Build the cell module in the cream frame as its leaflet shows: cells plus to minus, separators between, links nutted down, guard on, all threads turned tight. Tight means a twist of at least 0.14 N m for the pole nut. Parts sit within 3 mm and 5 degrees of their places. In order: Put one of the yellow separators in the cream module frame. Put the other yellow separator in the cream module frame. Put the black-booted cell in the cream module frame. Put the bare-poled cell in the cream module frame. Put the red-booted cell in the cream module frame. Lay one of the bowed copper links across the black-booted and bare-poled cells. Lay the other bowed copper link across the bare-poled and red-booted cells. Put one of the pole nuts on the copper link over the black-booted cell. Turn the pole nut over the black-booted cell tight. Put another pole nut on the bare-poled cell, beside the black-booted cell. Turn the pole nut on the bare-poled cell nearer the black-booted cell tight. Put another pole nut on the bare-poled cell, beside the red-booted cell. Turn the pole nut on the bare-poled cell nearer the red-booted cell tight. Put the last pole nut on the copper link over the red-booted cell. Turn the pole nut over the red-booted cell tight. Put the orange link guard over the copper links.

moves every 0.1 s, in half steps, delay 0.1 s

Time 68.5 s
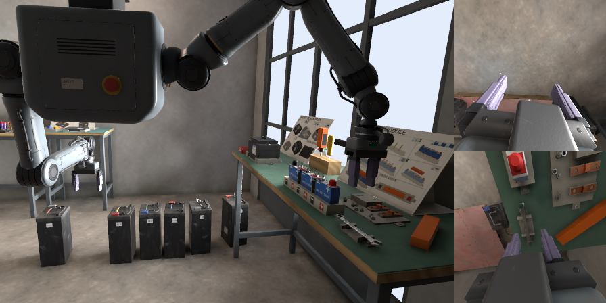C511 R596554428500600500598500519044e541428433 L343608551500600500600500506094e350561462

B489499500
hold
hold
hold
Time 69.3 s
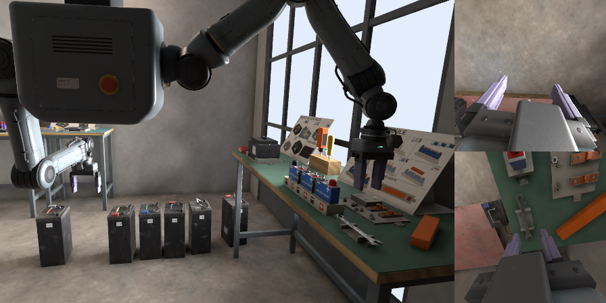C511 R596555427500600500598500519044e541428430 L343608549500600500600500506094e350561459

hold
R512506514500516500479
R526514530500532500500
R540522546500548500500
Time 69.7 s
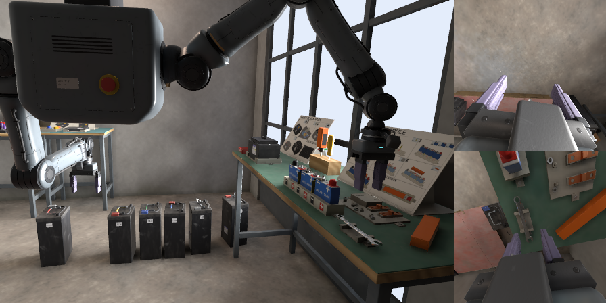C511 R599556430499600500600501507044e543431430 L343608549500600500600500506094e350561459

R550526558500564500500
R553528564498570500500
R553530564498570500500
R553530564500568498500
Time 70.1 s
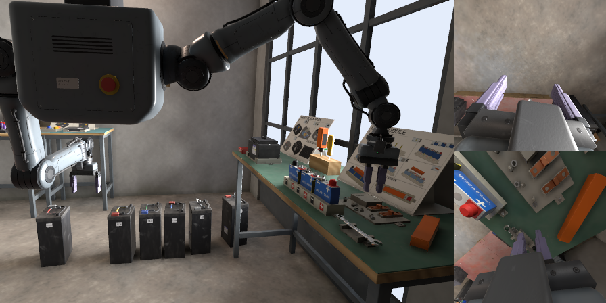C511 R610562443499600500590501457023e550443433 L343608549500600500600500506094e350561459

R555530565500568498500
R556530563500570500500
R553528564500570500500
R554528562498568498500
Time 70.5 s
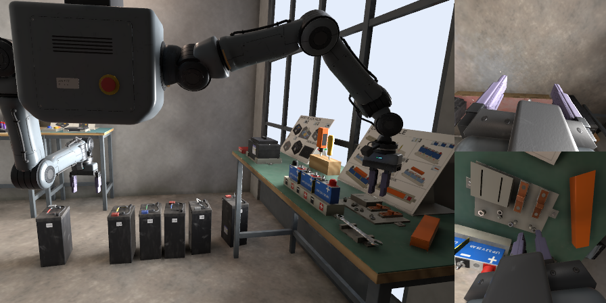C511 R623569457499600500555501417023e557459441 L343608549500600500600500506094e350561459

R550528558498564498500
R536526544500546498500
R523522525500528498500
R511514510500514500500
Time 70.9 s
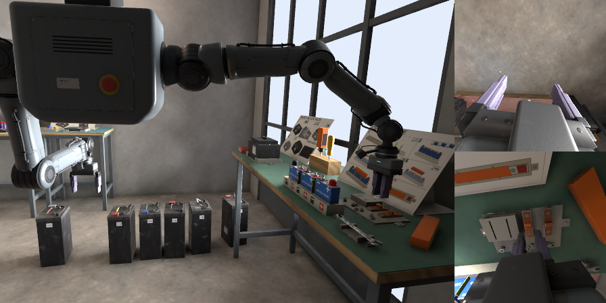C511 R631574467500600500521500402023e560473452 L343608549500600500600500506094e350561459

R504504503
hold
hold
hold
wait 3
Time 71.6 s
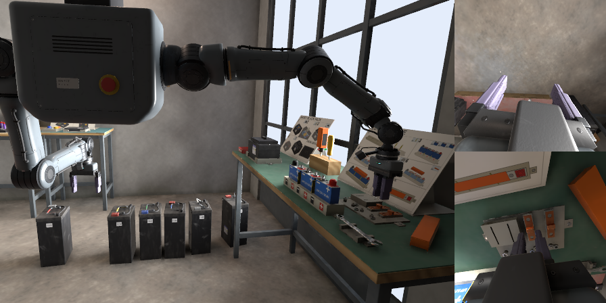C511 R631575468500600500520500402023e560474453 L343608549500600500600500506094e350561459

hold
R502522502
R502540502
R498536502
R500520498498500498500
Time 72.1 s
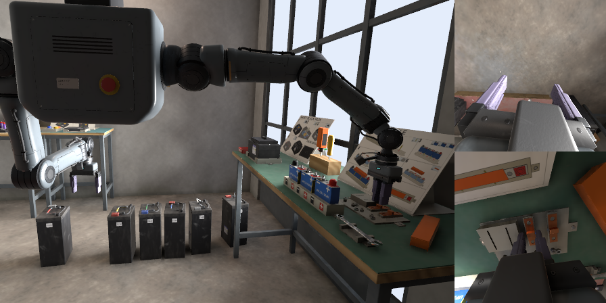C511 R631581468499600500520500402023e560478455 L343608549500600500600500506094e350561459

R502514498
R502512500
R500508500
hold
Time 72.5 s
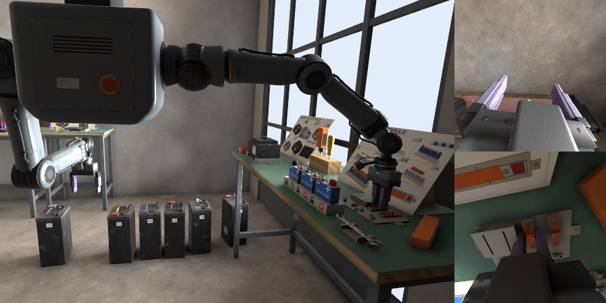C511 R632584468500600500520500402023e560479456 L343608549500600500600500506094e350561459

R500500500
hold
R500500500500500500477
hold
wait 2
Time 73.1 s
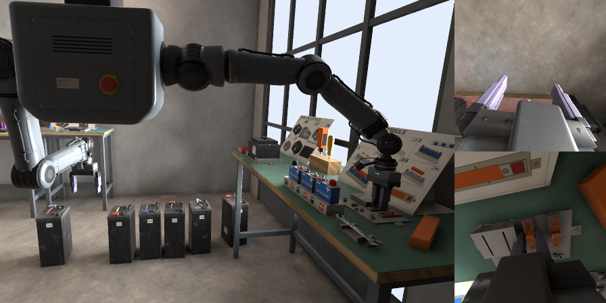C511 R632584468500600500520500402018e560479456 L343608549500600500600500506094e350561459

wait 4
R500498500
R500490502500498500500
R493470505500494500500
R482452514500486500500
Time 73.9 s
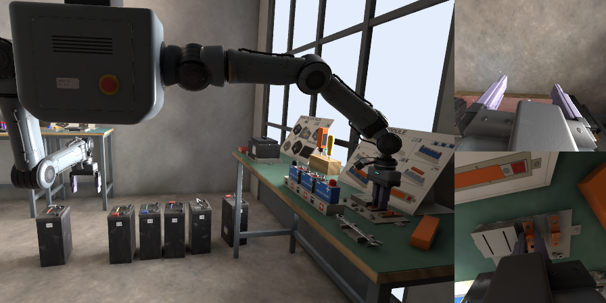C511 R631582468500600500521499402017e560476454 L343608549500600500600500506094e350561459

R461450535500466502500
R440458554500446502500
R427466560500438502500
R424468562500438502500
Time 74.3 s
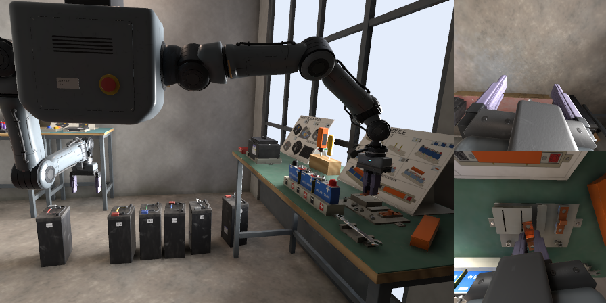C511 R621572477501600500550499413017e559464448 L343608549500600500600500506094e350561459

R426470562500438502500
R428470562500438502500
R428472562500438500500
R426472562500438500500
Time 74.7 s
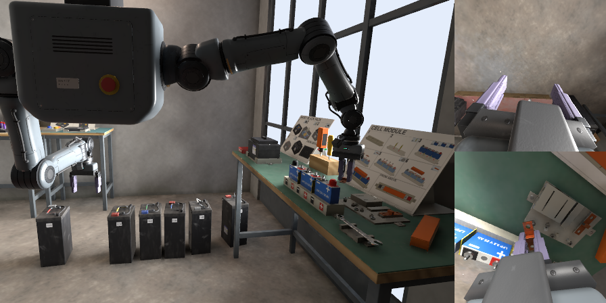C511 R605565491501600499584499446017e557456446 L343608549500600500600500506094e350561459

R426470562500438502500
R429470560500438502500e494478513
R431472561500440502500
R433476557500444502500
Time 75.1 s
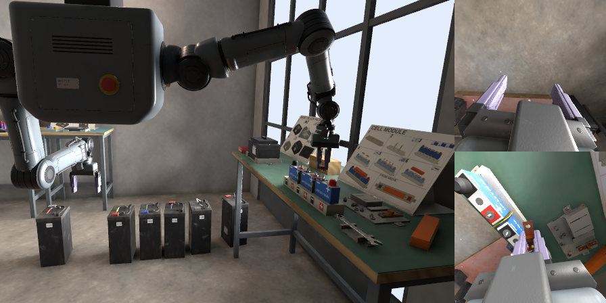C511 R589558504501600500600499492017e556451449 L343608549500600500600500506094e350561459

R452492542500458500500
R472506524500476500500
R488508510500490502500
hold
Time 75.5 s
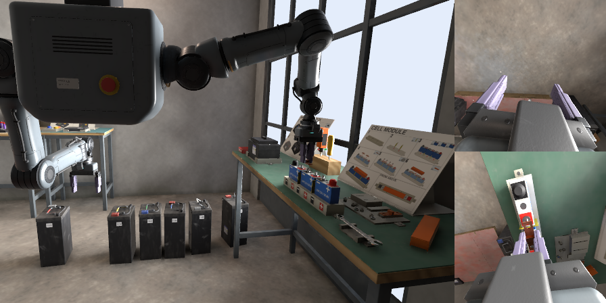C511 R579557512500600499598500519017e557453451 L343608549500600500600500506094e350561459

R500500500502500500500
hold
hold
R500508500
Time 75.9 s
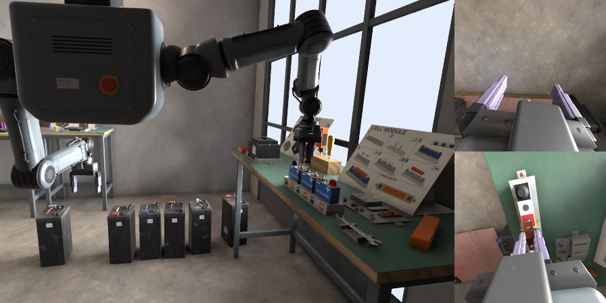C511 R579557512500600500598500520017e556452451 L343608549500600500600500506094e350561459

R502518500
R500518500
R500510500
R500506500
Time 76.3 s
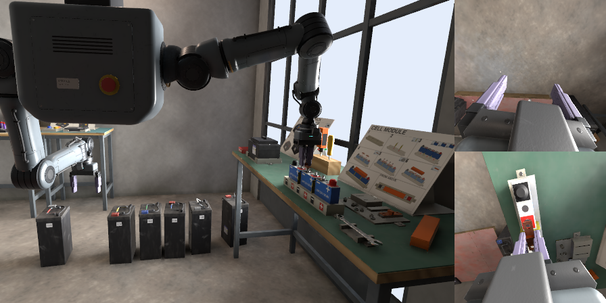C511 R579560512500600500598500520017e557454452 L343608549500600500600500506094e350561459

R502506500
R500504500
R500502500
hold
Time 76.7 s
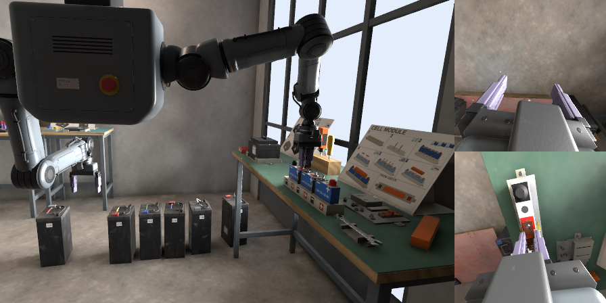C511 R579562512500600500598500520017e557454452 L343608549500600500600500506094e350561459

hold
R500506500
R500512500
hold
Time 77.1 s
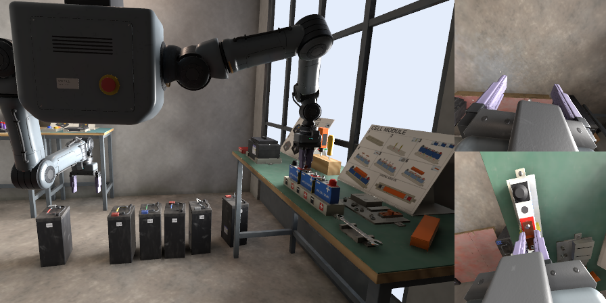C511 R579563513500600500598500520017e557455452 L343608549500600500600500506094e350561459

hold
R500502500500500500510
R500502500500500500508
hold
hold
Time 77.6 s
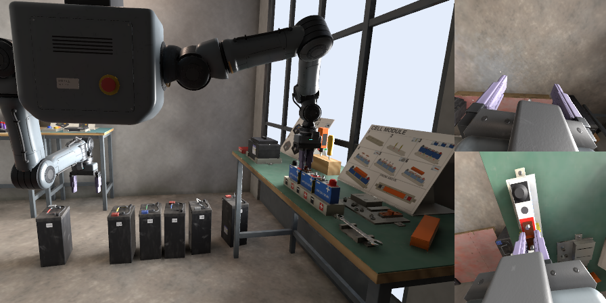C511 R579563513500600500598500520027e557455452 L343608549500600500600500506094e350561459

hold
hold
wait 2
R500486500
R503472496500502500500
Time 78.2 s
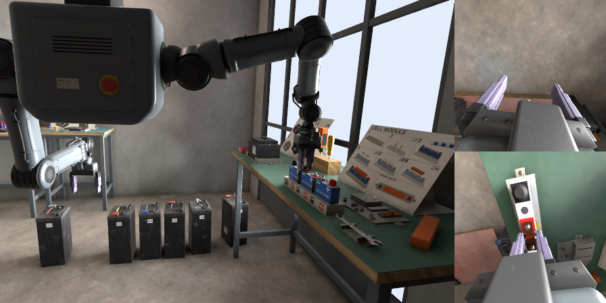C511 R579562512500600500598500520025e557455452 L343608549500600500600500506094e350561459

R521468479500518500500
R542474458500534500500
R557494440500548500500
R565516428500554500500
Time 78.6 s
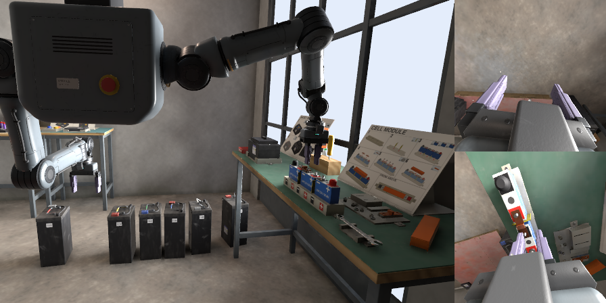C511 R588558504500600500600500496025e556450447 L344608549500600500600500506094e350561459

R569524427500556500500
R571524427500558500500
R571524427500558500500
R569524427500558500500
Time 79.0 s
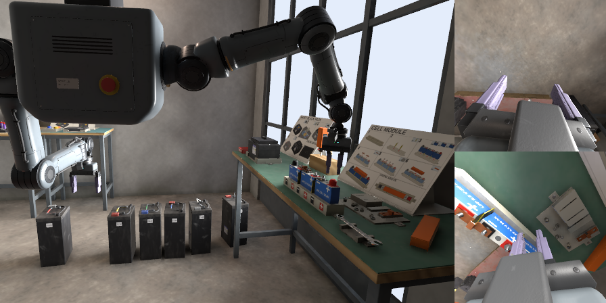C511 R603563488500600500588500453025e556453444 L343608549500600500600500506094e350561459

R569524427500558500500
R569524427500558498500
R569524427500558498500
R571522427498556500500
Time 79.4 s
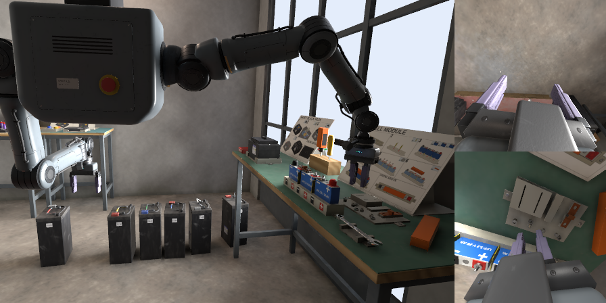C511 R619568471500600500559500419025e558460443 L343608549500600500600500506094e350561459

R569524429498556500500
R564524432500554498500
R548522450500538498500
R529520470500522498500
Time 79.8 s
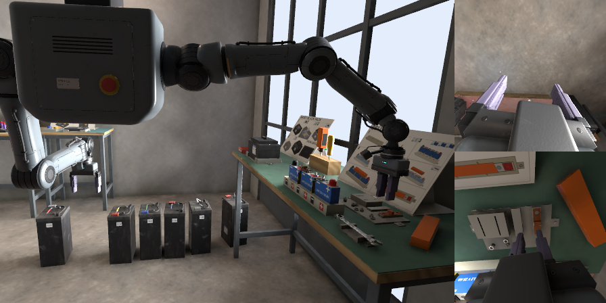C511 R632573457500600500524500403025e560472448 L343608549500600500600500506094e350561459

R514512488500510498500
hold
hold
hold
R500528500
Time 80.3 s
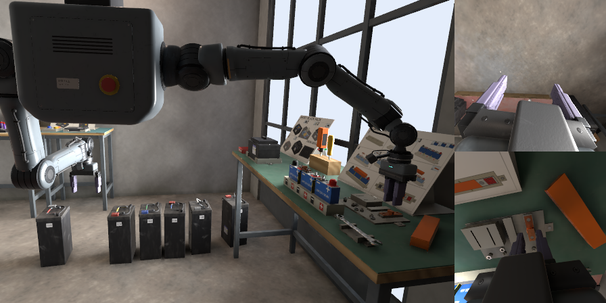C511 R634575455500600500520500402025e560474449 L343608549500600500600500506094e350561459

R500550498
R498542502500500502500
R500522500
R502510500
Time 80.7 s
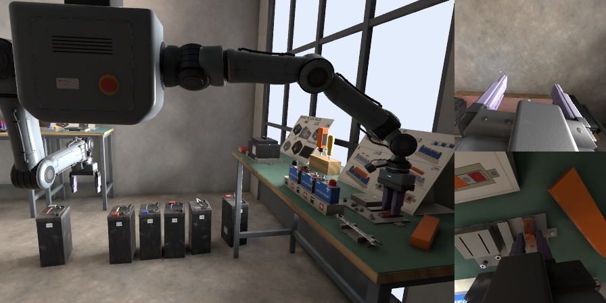C511 R634583455499600500520500402025e560479451 L343608549500600500600500506094e350561459

hold
hold
R498500500500500500475
hold
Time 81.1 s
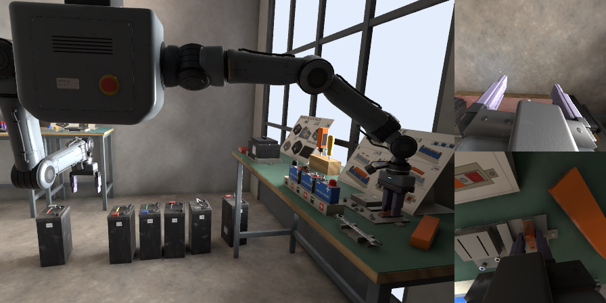C511 R634584455500600500520500402025e560479451 L343608549500600500600500506094e350561459

hold
hold
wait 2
R500498500
R500492500
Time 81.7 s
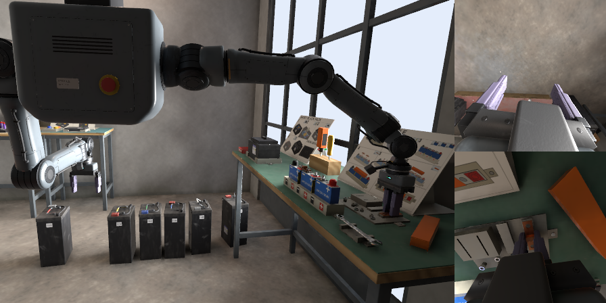C511 R634584455500600500520500402017e560479451 L343608549500600500600500506094e350561459

R491468505500492500500
R478448513500480500500
R456446526500458500500
R431454543500438500500
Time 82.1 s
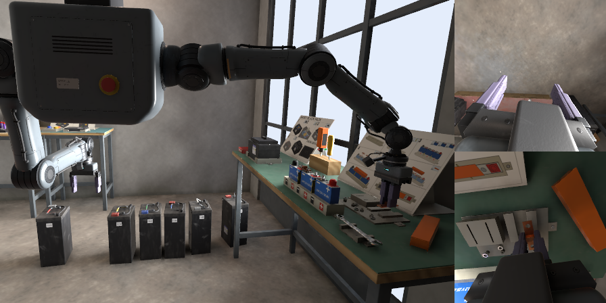C511 R628575458500600500537500407017e559469445 L344608549500600500600500506094e350561459

R420458549500428500500
R420462551500426502500
R420466551500426502500
R420466549500428502500
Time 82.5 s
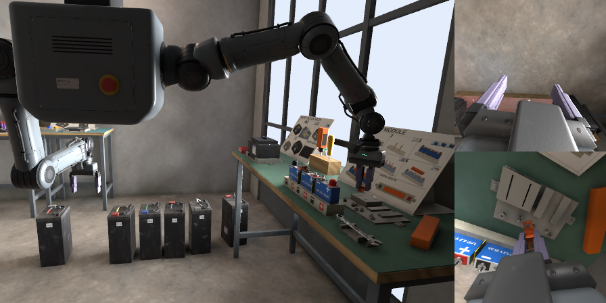C511 R611566470501600500580499441017e555453438 L343608549500600500600500506094e350561459

R420466549500428502500
R420466549500428502500
R420466547500428502500
R427470544500432502500
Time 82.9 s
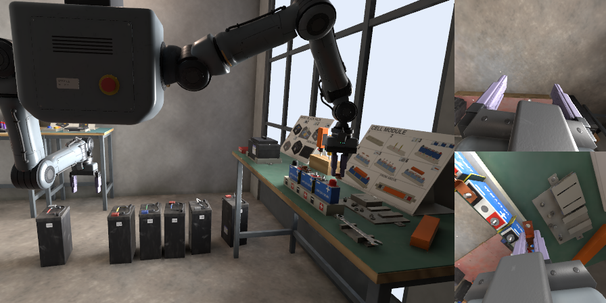C511 R593558480500600499600500493017e551442437 L343608549500600500600500506094e350561459

R447488533500452500500
R467504519502472500500
R484506510502486502500
hold
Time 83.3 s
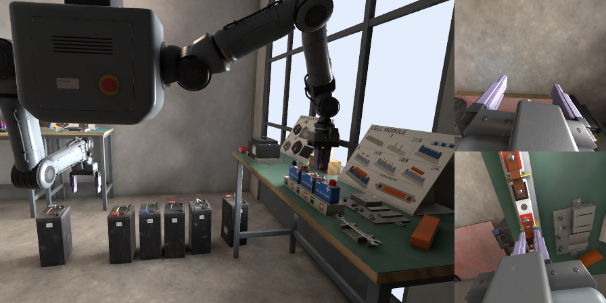C511 R585557485500600500598500519017e550439438 L343608549500600500600500506094e350561459

R500500500500500500500
hold
hold
R502510500
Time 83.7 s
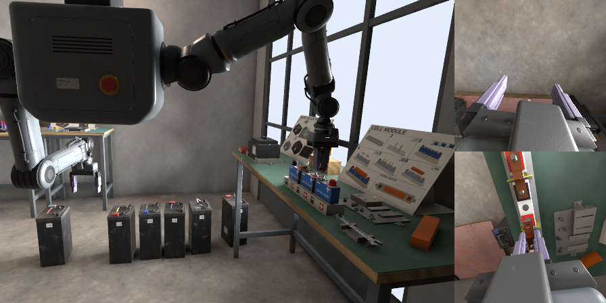C511 R585557485500600500598500519017e550439438 L343608549500600500600500506094e350561459

R502518498500498500500
R500516498
R500510500
R500508500
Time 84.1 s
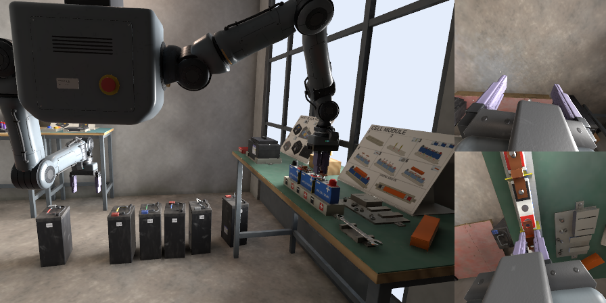C511 R585560485500600500598500520017e551441439 L343608549500600500600500506094e350561459

R500508500
hold
hold
hold
R500506500
